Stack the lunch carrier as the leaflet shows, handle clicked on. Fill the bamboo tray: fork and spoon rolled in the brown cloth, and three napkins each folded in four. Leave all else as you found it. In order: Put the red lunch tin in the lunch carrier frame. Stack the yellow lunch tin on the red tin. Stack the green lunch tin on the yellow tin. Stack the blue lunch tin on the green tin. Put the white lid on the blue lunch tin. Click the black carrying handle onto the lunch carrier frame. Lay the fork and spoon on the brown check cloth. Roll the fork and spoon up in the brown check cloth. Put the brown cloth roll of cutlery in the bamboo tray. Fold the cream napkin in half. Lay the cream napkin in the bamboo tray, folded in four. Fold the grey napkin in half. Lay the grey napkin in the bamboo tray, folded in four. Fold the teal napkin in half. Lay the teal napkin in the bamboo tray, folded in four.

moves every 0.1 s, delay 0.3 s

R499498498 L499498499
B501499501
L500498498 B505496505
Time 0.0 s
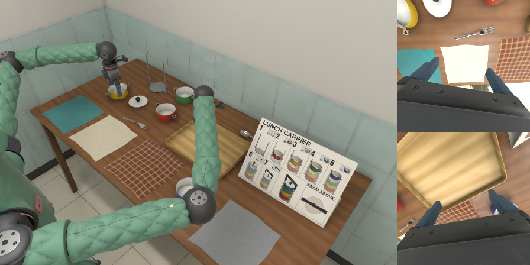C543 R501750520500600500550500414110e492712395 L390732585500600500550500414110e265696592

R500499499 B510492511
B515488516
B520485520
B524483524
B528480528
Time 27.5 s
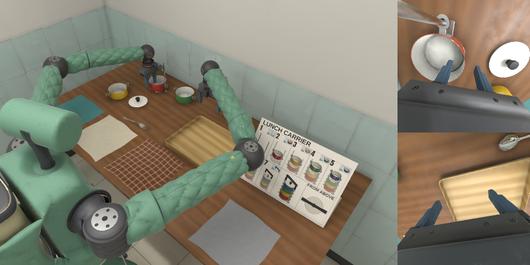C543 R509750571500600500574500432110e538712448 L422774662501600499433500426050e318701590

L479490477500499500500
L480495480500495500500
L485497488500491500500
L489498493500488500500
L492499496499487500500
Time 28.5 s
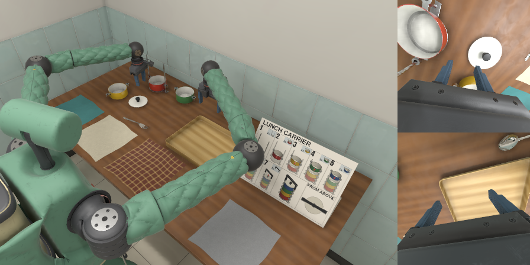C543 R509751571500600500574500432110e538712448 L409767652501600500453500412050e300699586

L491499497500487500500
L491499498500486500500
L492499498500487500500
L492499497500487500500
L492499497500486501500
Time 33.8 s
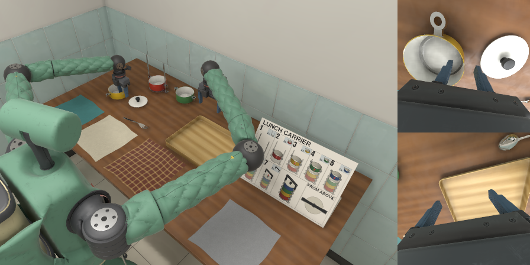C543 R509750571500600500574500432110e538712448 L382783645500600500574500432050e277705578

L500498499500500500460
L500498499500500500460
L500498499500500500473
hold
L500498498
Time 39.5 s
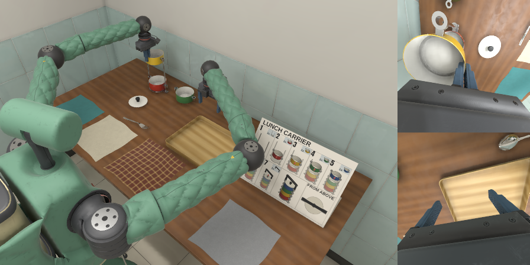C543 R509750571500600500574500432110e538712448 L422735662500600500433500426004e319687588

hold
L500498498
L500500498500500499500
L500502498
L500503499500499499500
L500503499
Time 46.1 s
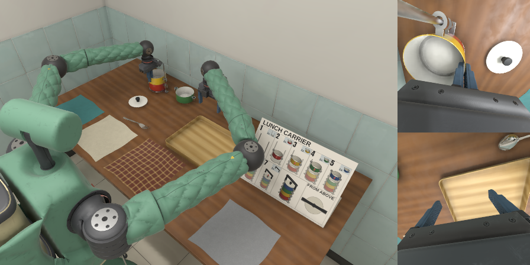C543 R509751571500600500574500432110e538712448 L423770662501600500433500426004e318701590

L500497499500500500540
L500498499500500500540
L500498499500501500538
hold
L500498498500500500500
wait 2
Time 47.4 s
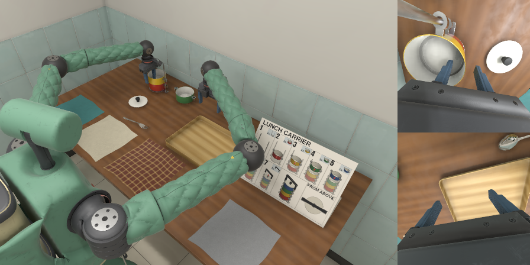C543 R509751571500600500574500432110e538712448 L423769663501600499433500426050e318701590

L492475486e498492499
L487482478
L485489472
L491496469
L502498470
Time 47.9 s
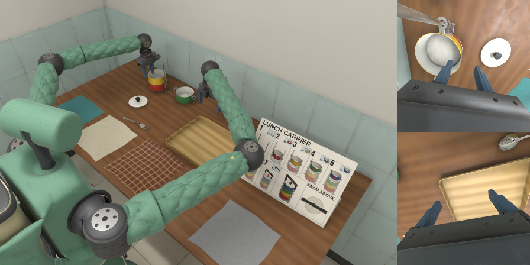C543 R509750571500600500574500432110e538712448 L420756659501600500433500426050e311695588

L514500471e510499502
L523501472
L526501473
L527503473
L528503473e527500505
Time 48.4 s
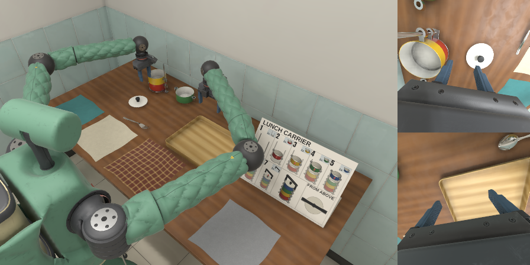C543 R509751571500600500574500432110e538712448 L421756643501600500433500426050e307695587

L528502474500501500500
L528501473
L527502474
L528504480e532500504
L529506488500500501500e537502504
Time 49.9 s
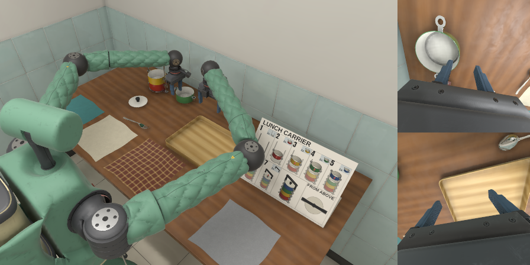C543 R509751571500600500574500432110e538712448 L465770631499600499432499427050e346699590

L500498498
hold
hold
hold
L500499499
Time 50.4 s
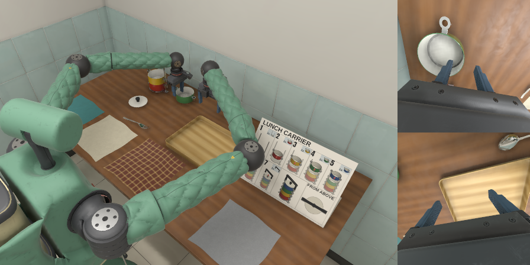C543 R509750571500600500574500432110e538712448 L466772632500600500432500427050e346700590

L500500499
L500502499
L500503499
L500504498
L500503498
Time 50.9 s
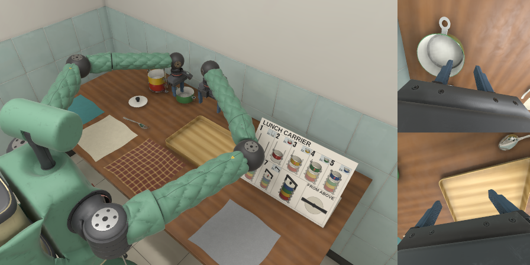C543 R509750571500600500574500432110e538712448 L466773632500600500432500427050e346700590

L500503499
L500504499
L500504499
L500504499e511505499
L500504498
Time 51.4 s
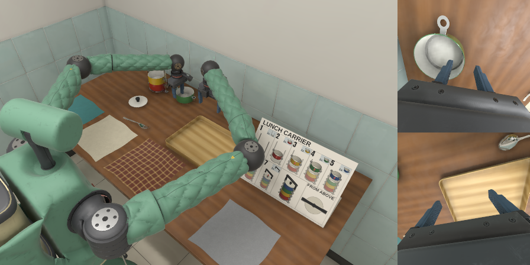C543 R509750571500600500574500432110e538712448 L466777632500600500432500427050e347702590

L500503498
L499504499
L499504499
L499504499
L500504499
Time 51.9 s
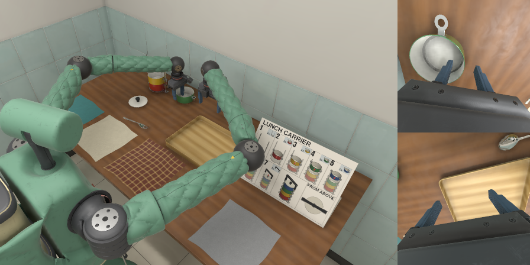C543 R509750571500600500574500432110e538712448 L466780632500600500432500427050e347702590

L500503499
L500502499
L500502499
hold
hold
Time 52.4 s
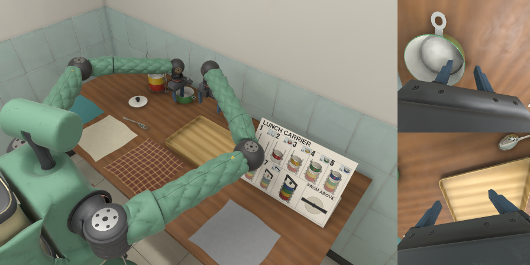C543 R509750571500600500574500432110e538712448 L466783633500600500432500427050e347704591

hold
L500498498500500500460
L500498498500500500460
L500498499501500500460
L500498499501500500475
hold
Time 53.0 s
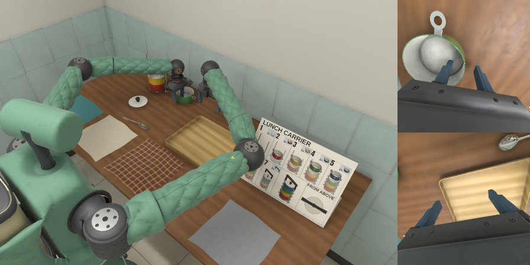C543 R509750571500600500574500432110e538712448 L466783633500600500432500427047e347704591

hold
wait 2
L500492498
L499485497
L499477496e508494499
L500472494
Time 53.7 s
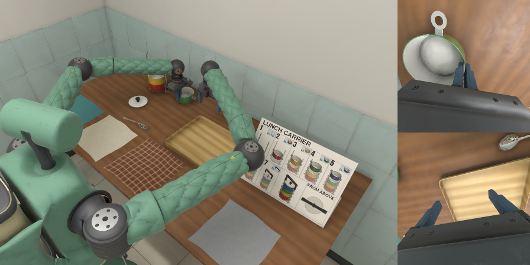C543 R509751571500600500574500432110e538712448 L466783632500600500432500427004e347704591

L500466493
L499461494
L499459494e507488498
L499460493e509486498
L498460494e508488498
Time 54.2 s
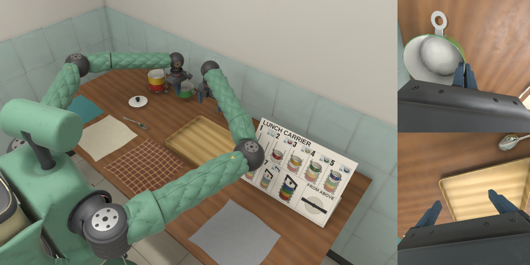C543 R509750571500600500574500432110e538712448 L466770630500600500432500427004e346699590

L497459496e507489498
L495459497e506490498
L494461498e506490498
L493460500500499500500e505488497
L493459500
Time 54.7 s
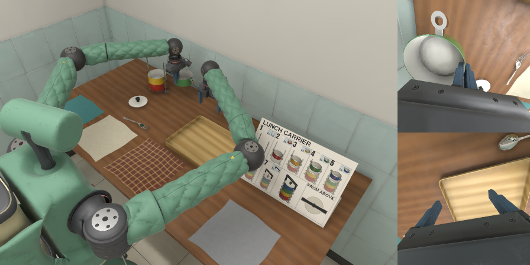C543 R509750571500600500574500432110e538712448 L464746628500600500432500427004e343688589

L492461500
L491464502
L487471507
L483479511500500500500e501496499
L478486517e498499500
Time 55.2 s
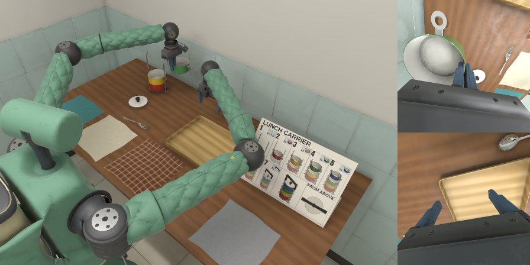C543 R509750571500600500574500432110e538712448 L460726629500600500433500426004e340680587

L475491520e496504501
L473496523e495507502
L472498524e496507502
L471498524e496507502
L471498524e497507502
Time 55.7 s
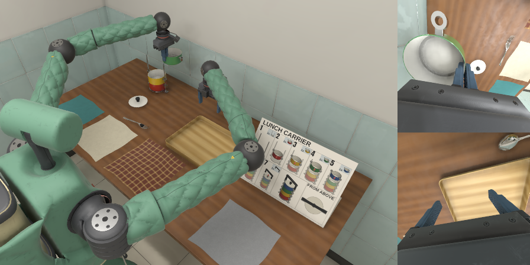C543 R509751571500600500574500432110e538712448 L448720640500600500433500426004e332679587

L472497524e498507502
L471498524e499507502
L472499524e499507501
L474501522e503508503
L480509516e503510503
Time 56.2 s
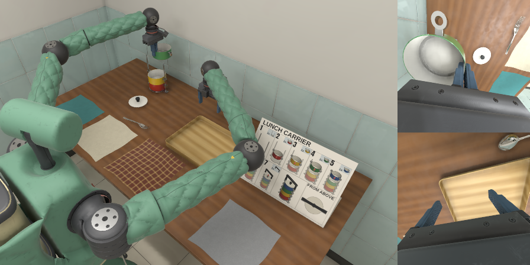C543 R509750571500600500574500432110e538712448 L432720654500600499433500426004e324681587

L487518510e504512503
L494522505e507513504
L498521500e508513504
L500518498e508512503
L500512498e510510503
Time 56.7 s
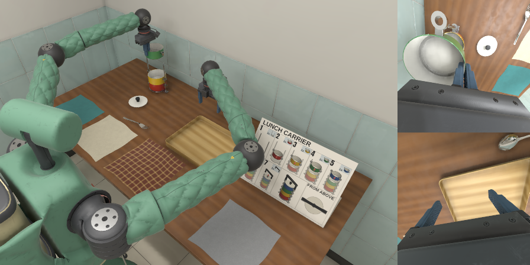C543 R509750571500600500574500432110e538712448 L423728663500600500433500426004e320685587

L500505498e512506503
hold
hold
hold
L500498499
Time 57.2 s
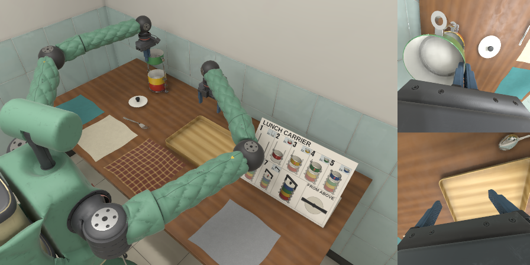C543 R509750571500600500574500432110e538712448 L422735663500600500433500426004e319687588

hold
L500499498
L500501498500500499500
L500503499
L500503499
L500503498
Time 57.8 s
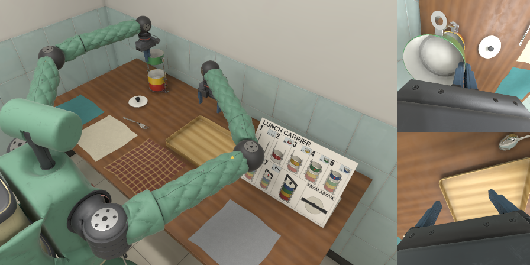C543 R509750571500600500574500432110e538712448 L422735663500600500433500426004e319688588

L500503498
L500503498
L500503498
L499503498
L499503498
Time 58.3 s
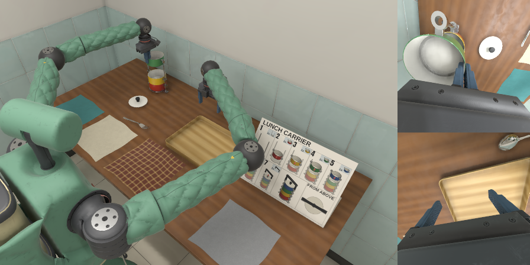C543 R509750571500600500574500432110e538712448 L423739663501600499433500426004e318689588

L500503499
L501503499
L500503498
L500503498
L500503498
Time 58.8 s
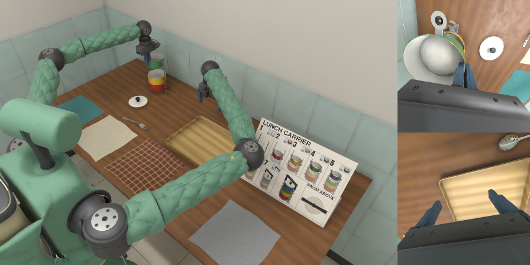C543 R509750571500600500574500432110e538712448 L422741663501600499433500426004e318690588

L500503498
L500503499
L500503499
L500503498
L500503498
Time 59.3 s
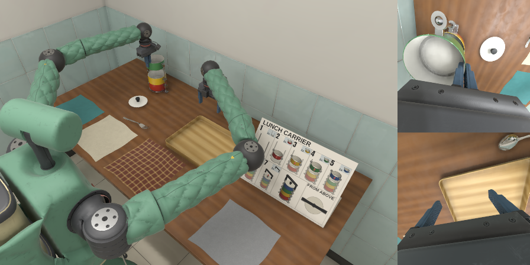C543 R509750571500600500574500432110e538712448 L422745663501600499433500426004e318692588

L500503498
L500503498e512502502
L500503499
L500502499
L499503498
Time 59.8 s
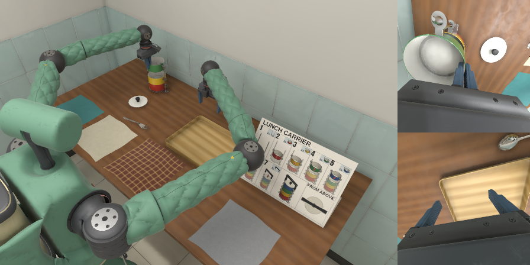C543 R509750571500600500574500432110e538712448 L423748663501600499433500426004e318693589

L499503498
L500503499
L500503499
L500503498
L500503498
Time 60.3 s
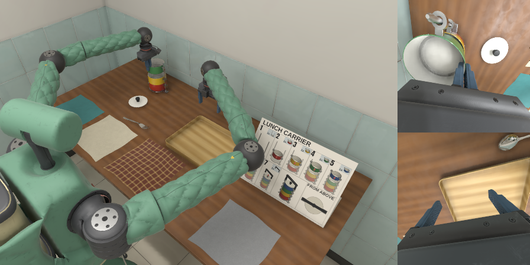C543 R509750571500600500574500432110e538712448 L422751663501600499433500426004e318694589

L500503499
L500503499
L500503498
L500503498
L500503498
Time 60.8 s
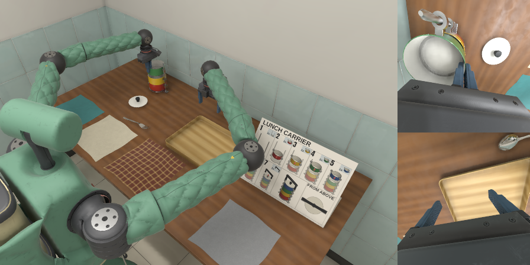C543 R509750571500600500574500432110e538712448 L422754663501600499433500426004e318695589

L500503499
L500503499
L500503498
L500503498
L500503498
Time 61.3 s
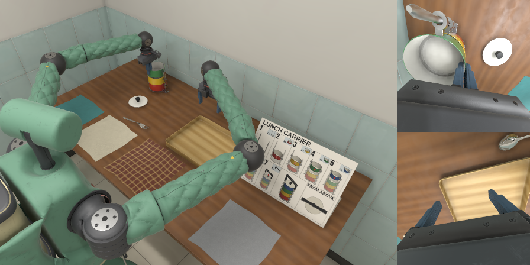C543 R509750571500600500574500432110e538712448 L422757663501600499433500426004e318697589

L500503499
L500497498
hold
L500498499
hold
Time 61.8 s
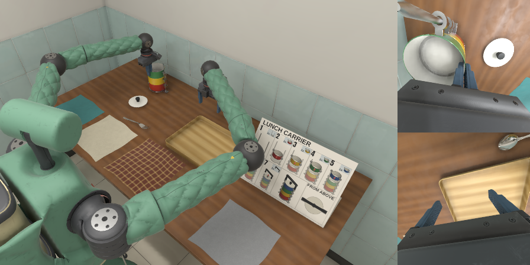C543 R509750570500600500574500432110e538712448 L422759663500600500433500426004e317697589

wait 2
L500498499500500500540
L500498499500500500540
L500498498500500500540
L499498498500500500525
hold
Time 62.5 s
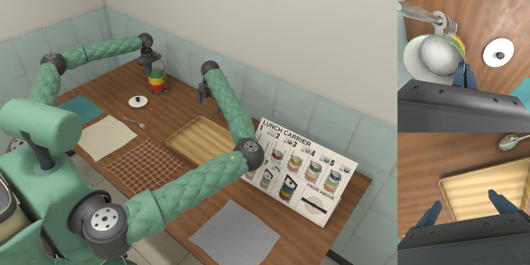C543 R509750571500600500574500432110e538712448 L423759663501600500433500426015e318697589

hold
hold
hold
hold
hold
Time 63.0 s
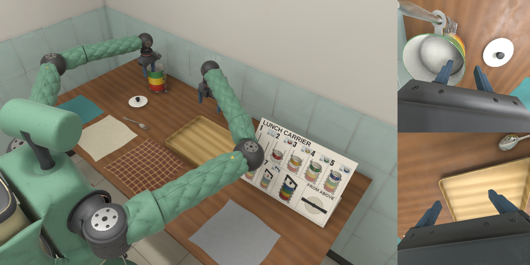C543 R509750571500600500574500432110e538712448 L422759663501600499433500426050e317698589

L500491499
L500483499
L500476498
L499472495
L495472488e502492499
L490475479e492494498
L486482469e483499497
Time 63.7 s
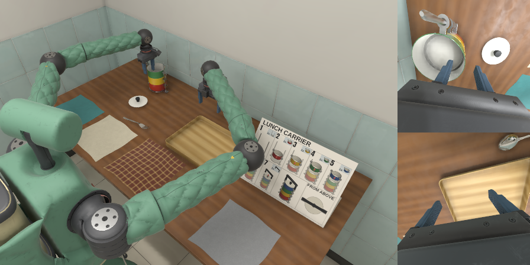C543 R509750571500600500574500432110e538712448 L422750662501600499432500426050e317695589

L485489463e479501496
L490494460499503500500e482502496
L498496458499506500500e490503498
L506499457500508500500e498502500
L512501457500510500500e503502501
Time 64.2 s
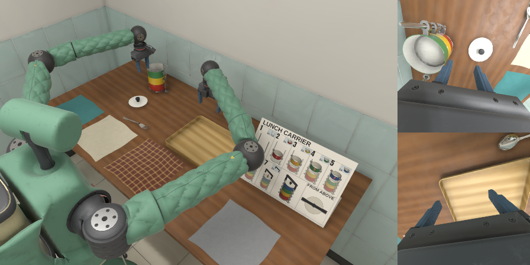C543 R509750571500600500574500432110e538712448 L416743646501600500431500427050e303692586

L514502458499511500500e506503502
L514502457499511500500e509503503
L514501457500511500500e510501503
L513501457500510500500e510501503
L513501457499510500500e511501503
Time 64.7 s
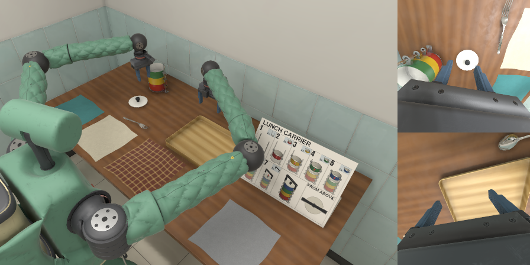C543 R509750571500600500574500432110e538712448 L421744623501600500419500441050e300692585

L514502457499511500500e512500503
L514502457500511500500
L514501457500511500500
L514502457500510500500
L514502458500510500500e517498504
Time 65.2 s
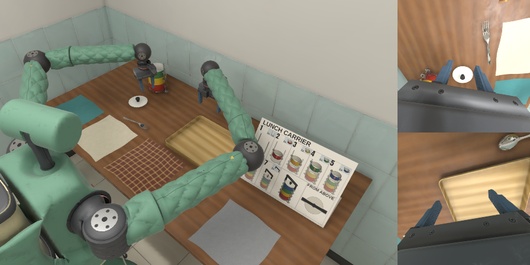C543 R509751571500600500574500432110e538712448 L429746601501600500409500459050e302692585

L514502457499511500500e519497504
L514501457499511500500e521498504
L513502457500510500500
L514501457500510500500
L514501458500511500500
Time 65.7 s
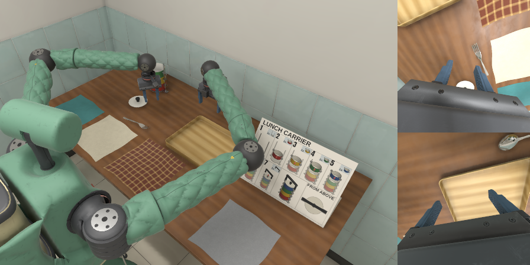C543 R509750571500600500574500432110e538712448 L436747578500600499403500478050e310690587

L513502458500511500500e527497503
L513502458499510500500
L513501458499510500500
L514502457500511500500
L514501457500511500500e532498502
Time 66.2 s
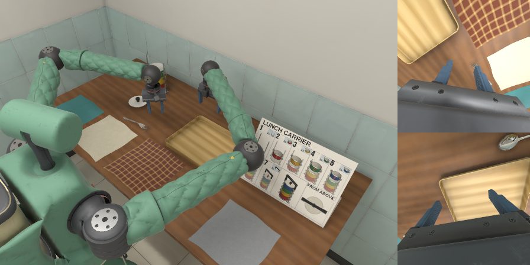C543 R509750571500600500574500432110e538712448 L444749555500600500400500498050e322688588

L514501457500510500500e534498501
L513502458500510500500e534499500
L513502458500511500500e536500499
L513502458500511500500e537500498
L514502458500510499500e537500497
